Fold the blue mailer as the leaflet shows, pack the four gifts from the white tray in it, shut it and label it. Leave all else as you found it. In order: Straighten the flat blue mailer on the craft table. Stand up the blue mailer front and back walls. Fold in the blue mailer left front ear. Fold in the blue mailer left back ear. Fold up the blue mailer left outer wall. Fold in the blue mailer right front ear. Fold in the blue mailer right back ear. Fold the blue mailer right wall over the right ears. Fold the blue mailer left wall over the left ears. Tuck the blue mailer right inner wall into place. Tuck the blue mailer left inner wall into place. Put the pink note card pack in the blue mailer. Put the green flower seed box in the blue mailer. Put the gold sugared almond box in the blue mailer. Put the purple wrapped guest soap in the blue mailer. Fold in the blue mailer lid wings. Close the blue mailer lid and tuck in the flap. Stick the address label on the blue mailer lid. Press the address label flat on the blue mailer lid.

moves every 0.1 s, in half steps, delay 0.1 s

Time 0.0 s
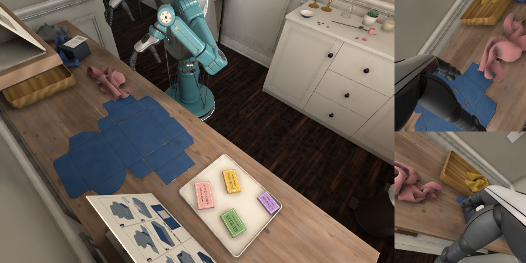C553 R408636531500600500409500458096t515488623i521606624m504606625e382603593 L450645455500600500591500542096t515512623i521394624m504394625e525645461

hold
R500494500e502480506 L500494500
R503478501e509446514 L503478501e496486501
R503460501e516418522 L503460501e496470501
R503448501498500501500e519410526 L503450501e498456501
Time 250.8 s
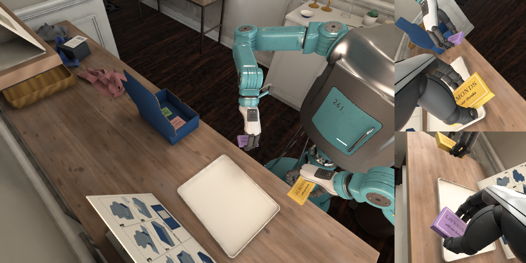C553 R554657368499600500505500400039t515518624i522572625m504573625e556615465 L586654317500600500573500432044t515486624i520427625m505426625e657633262

R528482550
hold
hold
hold
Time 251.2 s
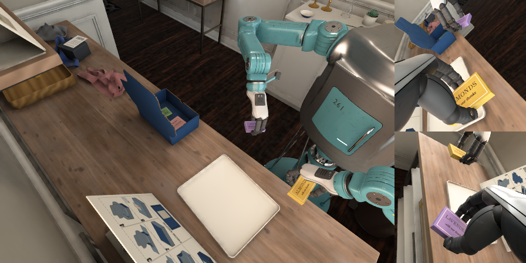C553 R559654376500600500505500400039t515518624i522572625m504573625e559613472 L586654317500600500573500432044t515486624i520427625m505426625e657633262

hold
R501500502500502500500 B500498501
B501493502
B503486504
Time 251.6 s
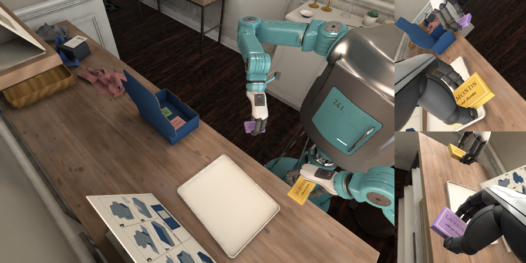C553 R559654377500600500505500400039t515518624i522572625m504573625e558613472 L586654317500600500573500432044t515486624i520427625m505426625e657633263

B505479506
B507472509
L498500501 B508465511
B509459513
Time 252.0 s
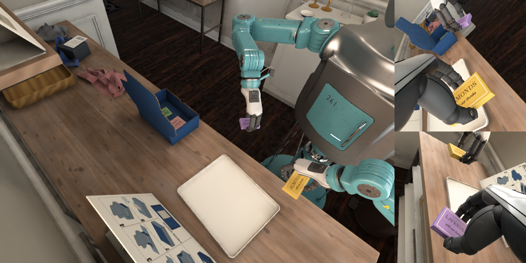C553 R553654382500600500507500400039t515518624i522572625m504573625e549613479 L582654324500600500574500433044t515486624i520427625m505426625e653633272

B511454515
B512448517
B513444518
B514440519
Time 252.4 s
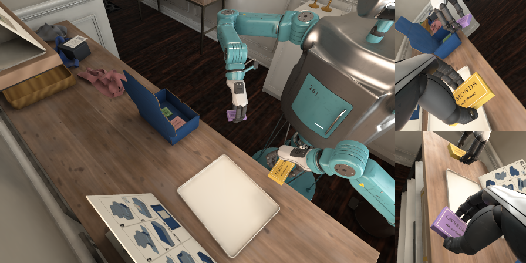C553 R540654394500600500512500401039t515518624i522572625m504573625e530613491 L571654336500600500578500437044t515486624i520427625m505426625e644633289

B515437520
B516434521
B517432522
B517431522
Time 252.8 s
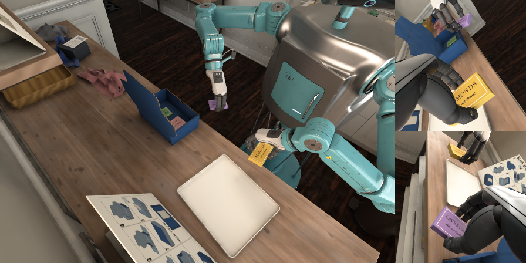C553 R522654408500600500518500402039t515518624i522572625m504573625e505613504 L556654353500600500581500442044t515486624i520427625m505426625e632633311

B516430522
B516431522
B516432522
R499500498 B516434521
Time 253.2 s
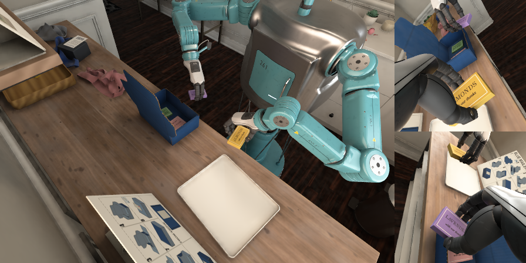C553 R501654423500600500524500403039t515518624i522572625m504573625e478613517 L539654370500600500585500447044t515486624i520427625m505426625e618633332

B515437520
B514440519
B513444518
Rt503523495i498485497m501492498 Lt500476495i500515496m500508498 B512449517
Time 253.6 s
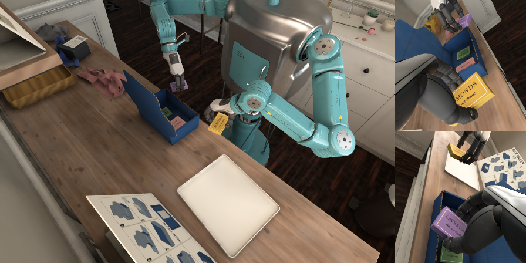C553 R481654434500600500530500405039t515518624i522572625m504573625e454613527 L523654384500600500588500453044t515486624i520427625m505426625e604633351

B511454515
B510459513
B508465511
B506472509
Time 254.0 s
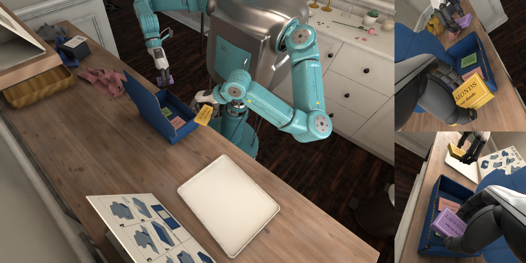C553 R467654441500600500534500406039t517518624i520572626m504572625e436613533 L511654393500600500590500457044t514486624i521427625m505426625e594633363

B504480507
B503487504
Lt503476496 B502493502
hold
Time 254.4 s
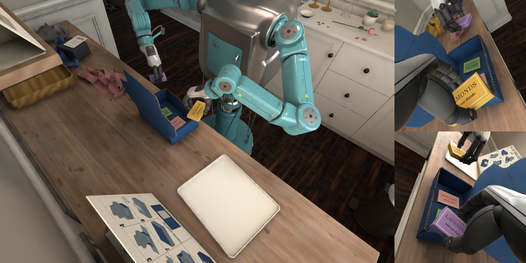C553 R461654444500600500536500407039t517518624i520572626m504572625e430613535 L506654397500600500591500458044t513486624i521427625m505426625e590633367

hold
Rt500523494i500485496 L464516512500514500500
L423530522500528500500
L402538529500532500500
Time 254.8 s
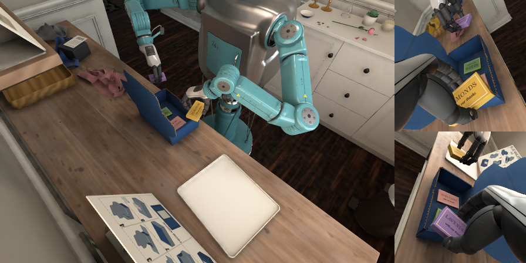C553 R461654444500600500536500407039t516518624i520572626m504572625e430613534 L501656398500600500588500452044t514486624i521427625m505426625e581636368

L408540527500532500500
L428552523501526502500
L449568516499518503500
L473588508499510503500
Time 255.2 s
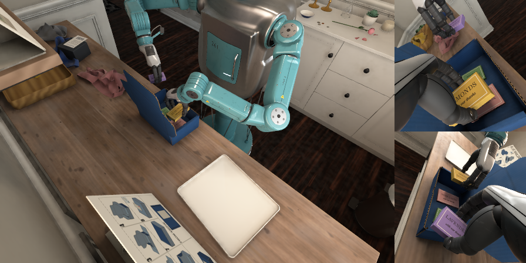C553 R461654444500600500536500407039t516518624i520572625m504573625e430613534 L483666404500600500576500435044t514486624i521427625m505426625e566640374

L492594502
L500576500500500500500
L502550499t502481497i500511498m500506499
L500524500t501494500i500504500m500502500
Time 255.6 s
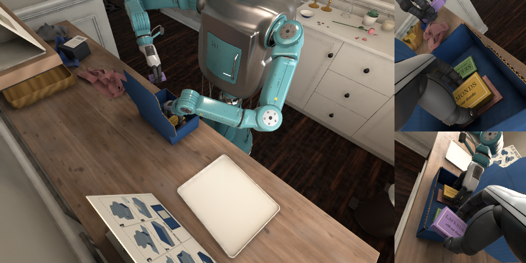C553 R461654444500600500536500407039t516518624i520572625m504573625e430613534 L481683404500600500574500433044t514486624i521427625m505426625e567646378

Lt500501500i500499500m500499500
Lt500501500i500499500m500499500
Lt500501500i500498500m500498500
Lt500502500i500498500m500498500
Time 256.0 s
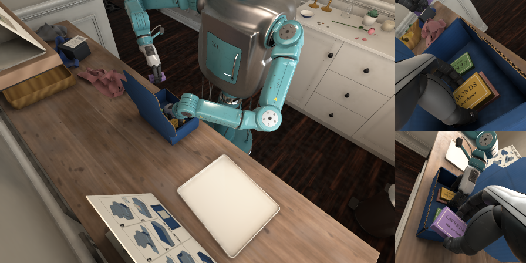C553 R461654444500600500536500407039t516518624i520572625m504573625e430613534 L481685404500600500574500433048t514488624i521425626m505424626e567646378

Lt500504500i500494500m500494500
Lt500502500i500495500
Lt500499500
Lt501497500
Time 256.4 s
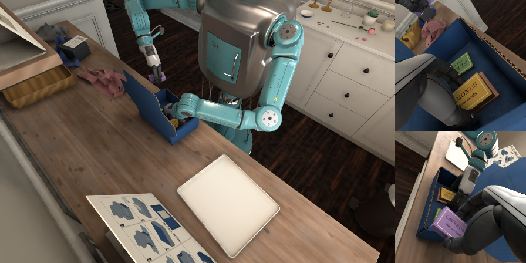C553 R461654444500600500536500407039t516518624i520572625m504573625e430613534 L481685404500600500574500433056t514491625i521420626m505419626e567646378

Lt501501500i500496500m499497500
Lm499496500
Li500496500
hold
L500494500i500499500
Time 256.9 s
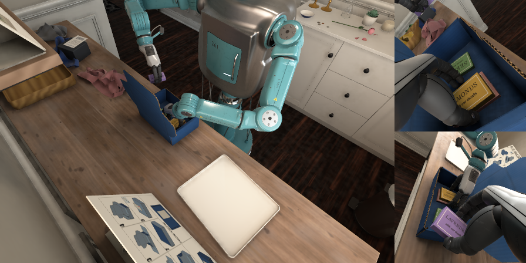C553 R461654444500600500536500407039t516518624i520572625m504573625e430613534 L481685404500600500574500433061t515491625i521415626m504415626e567646378

L500456500
R502502493500498500500 L500412500
R509516462500486500500 L500390500
R515530428500474500500 L501392497501502502500
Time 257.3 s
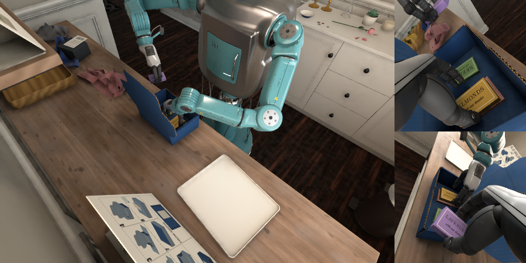C553 R461655443500600500538500407039t516518624i520572625m504573625e430615531 L481673404500600500574500433061t515491625i521415626m504415626e565641375

R519538408500468500500 L510414486504510511500
R520542410500468500500 L524438476505520522500t500499500m500501500
R517554427500474500500 L531450471505526528500i500501500
R511568450499482503500 L528454470505528528500t499500500i500499500
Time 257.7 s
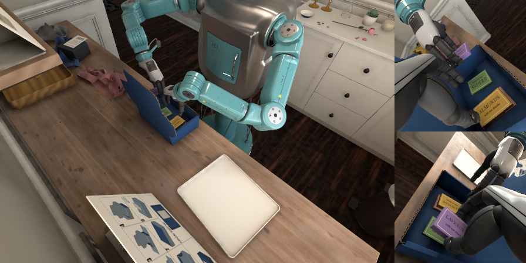C553 R465663425501600501557500418039t516518624i520572625m504573625e432621510 L484656401489599502567509426061t515491625i521415626m504415626e570637371

R505586475 L526454471505528528500t500499500i500501500
R502592493498498501500e513538496 L527456466505528528500i500502500m500502500
R500574500 L526460458505528528500t500496500m500502499
R500548500t501517497i500489498m500494498 L523468448505526528500t500498500m500502500
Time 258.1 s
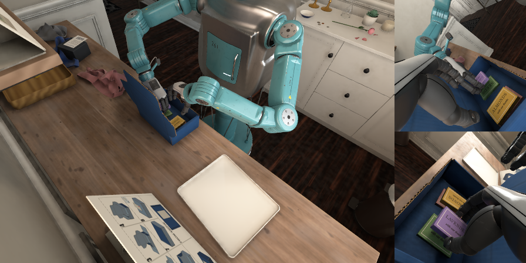C553 R466681420500600501562500422039t516518624i520572625m504573625e435629507 L489646394470595510547524415059t515490625i521416626m504416626e576636369

R500524500t500506499i500496499m500498499 L520470443505526530500t500497500i500502500m500502500
Rt500499500i500501500m500501500 L520470443505528530500t500492499i500506499m500504499
Rt500499500i500501500m500501500 L520470443505528528500t500499500i500501500m500501500
R499492503t500499500i500502500m500502500 L520472443505526528500t500494500i500504500m500503500
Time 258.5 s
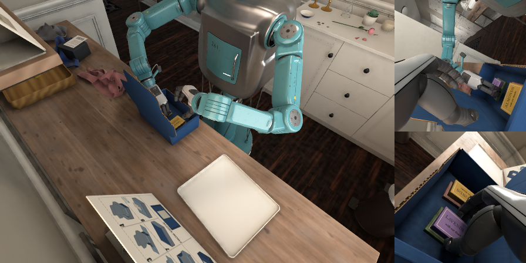C553 R466685420500600500562500421043t515516624i521573626m504574625e436630507 L493639383453586521523535409049t515485624i521420625m504420625e578635368

R500454500t500498500i500502500m500502500 L520472443503526529500t500502500i500500501m500501500
R500412500t500495500i500507500m500506500 L513476443502526527500t500501500i500501500
R500390500t500494500i500508500m500508500 L488494443502520520500
R499396504499500498500t500504500i500498500m500497500 L464514446502512512500
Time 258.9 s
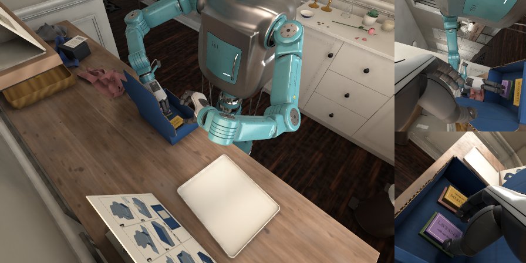C553 R466673420500600500562500421051t515513624i521578626m504578626e433624507 L496634371442574533498540408049t515485624i521421626m504421625e572631368

R496432520491500492500i500495499m500496499e488474533 L468516466
R492474540481500485500t500512499i500491499m500494499e490500573
R491496551475500481500t500504500i500498500m500497500
R491500551476500478500t500506500i500494500m500493500 L499502503
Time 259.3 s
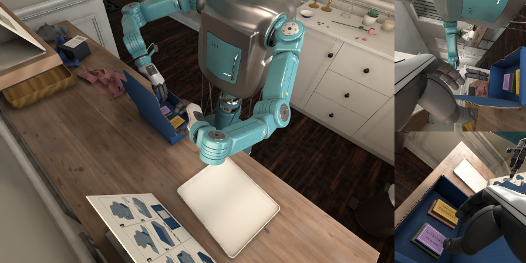C553 R465661425507599490561488422039t516520624i521573625m504575625e431622519 L491635366441572536493541409049t515485624i521421625m504421625e566628368

R490498549476498478500t500509501i500490501m500489501
R491502551477500480500t500503500i500496500m500495500
R492524559481500485500t500503500i500495500m500495500
R491544564489500491500t499504500i500494500m500494500
